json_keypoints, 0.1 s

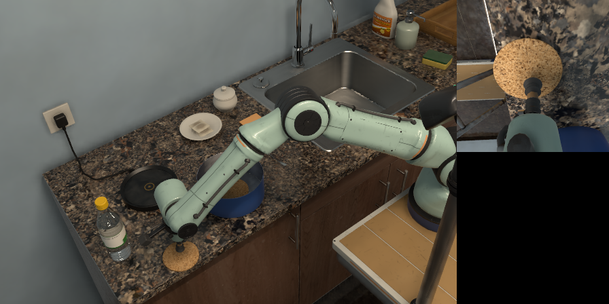R 615 548 25, 3 6 -100, 98 21 5, 0. Camera -184 829 1108, 64 -37 -67, -57 -82 -9
{"arm": {"points": [610.6, 541.1, 144.4, 605.0, 545.9, 24.2, 624.5, 550.1, 25.1]}}

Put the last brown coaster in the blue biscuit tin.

{"arm": {"points": [607.6, 542.1, 128.3, 602.2, 546.9, 8.1, 621.7, 551.2, 9.1]}}
